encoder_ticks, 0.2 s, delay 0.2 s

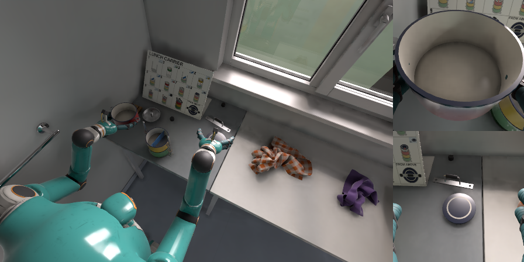R joints 49 3 9 118 1 -102 89, 579 -189 263, 81 9 -57, 11 -99 1, 126, tips 0 -75 145, 12 74 146, -12 74 147. L joints 29 17 1 138 5 -102 108, 488 252 213, 84 4 -55, 6 -100 2, 109, tips 0 64 146, 12 -63 148, -12 -62 147. Torso joints 484. Base. Camera 137 -285 997, 49 21 -85, 44 -90 4
2604,2082,2149,3391,2064,882,3066,126,0,-75,145,12,74,146,-12,74,147,2381,2237,2063,3618,2108,882,3279,109,0,64,146,12,-63,148,-12,-62,147,484,0,0,2048

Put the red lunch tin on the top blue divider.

2604,2081,2148,3391,2063,881,3066,126,0,-75,145,12,74,146,-12,74,147,2529,2263,1928,3643,2126,743,3402,94,0,42,148,12,-45,149,-12,-47,150,484,0,0,2048
